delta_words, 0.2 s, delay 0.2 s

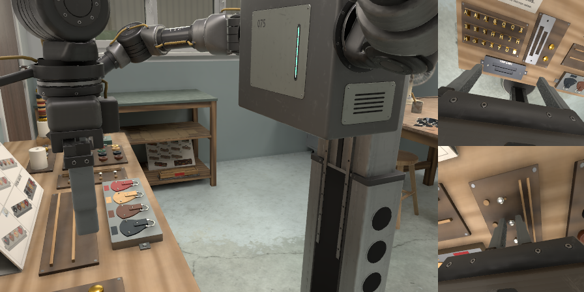R -446 429 1105, 0 100 0, -36 0 93, 19. L -155 178 376, 0 100 0, -39 0 92, 110. Base. Camera 450, 0 29 96, 100 -1 0

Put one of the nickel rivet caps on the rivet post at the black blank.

R down 1 close 19 L right 0 B500500500
